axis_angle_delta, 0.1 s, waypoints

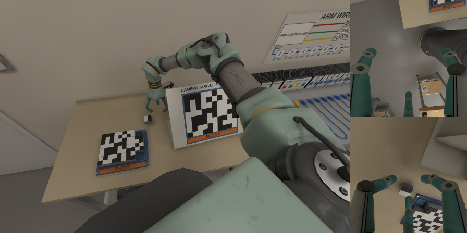R 605 -239 94, 0 0 -100, -88 48 0, 60, tips 0 -38 146, 33 19 147, -33 19 146. L 354 384 407, 0 0 -100, 0 -100 0, 142, tips 0 82 147, 71 -41 147, -71 -41 147. Base. Head -31 50. Camera 92 -39 670, 55 -33 -77, -52 -86 0

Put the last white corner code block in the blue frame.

right position: -0.3 -4.5 0.0; rotation: 0.00 0.00 1.00 20.5; gripper: 6.0; thumb: 0.0 0.1 0.0; index: 0.1 0.0 0.0; middle: 0.0 0.0 0.0
left position: 0.1 0.0 0.0; rotation: 0.89 -0.45 -0.08 0.1
base: 0.0 0.0 0.0
